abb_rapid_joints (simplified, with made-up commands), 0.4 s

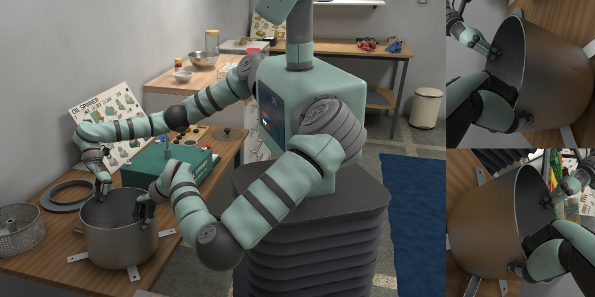R joints 52 29 -22 51 118 -110 -86, 562 -194 863, 29 21 -93, -59 81 0, 0, tips 13 34 104, 20 42 105, 5 41 105. L joints 55 25 -70 106 42 -85 54, 440 -28 863, 30 22 -93, -59 81 0, 0, tips 13 -36 104, 19 -43 105, 5 -44 105. Torso joints 285. Base. Camera 411 844 1501, -20 -88 -43, -97 23 -1
T_ROB_R: MoveAbsJ [51.8,29.5,-21.6,51.5,118.4,-110.4,-86.0], v10, fine, tool0;
T_ROB_R: g_MoveTo 0.0;
T_ROB_R: Set_thumb [13.3,34.3,103.9];
T_ROB_R: Set_index [20.1,41.9,105.3];
T_ROB_R: Set_middle [5.2,41.4,105.0];
T_ROB_L: MoveAbsJ [54.8,25.5,-70.2,106.0,42.4,-85.1,54.0], v10, fine, tool0;
T_ROB_L: g_MoveTo 0.0;
T_ROB_L: Set_thumb [12.6,-35.9,103.7];
T_ROB_L: Set_index [19.2,-43.1,105.0];
T_ROB_L: Set_middle [5.2,-43.7,105.2];
Set_torso [285.4];
Set_base [0.0,0.0,0.0];

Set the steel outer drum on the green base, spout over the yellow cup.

T_ROB_R: MoveAbsJ [53.7,34.1,-22.3,60.6,125.5,-115.3,-74.7], v200, fine, tool0;
T_ROB_R: Set_thumb [18.1,66.9,84.0];
T_ROB_R: Set_index [14.3,23.9,95.7];
T_ROB_R: Set_middle [3.2,24.9,94.0];
T_ROB_L: MoveAbsJ [59.5,26.6,-65.1,112.1,53.0,-95.2,56.8], v200, fine, tool0;
T_ROB_L: Set_thumb [17.9,-67.5,83.4];
T_ROB_L: Set_index [15.4,-26.1,96.0];
T_ROB_L: Set_middle [3.5,-26.9,94.6];
Set_base [0.1,0.1,0.0];
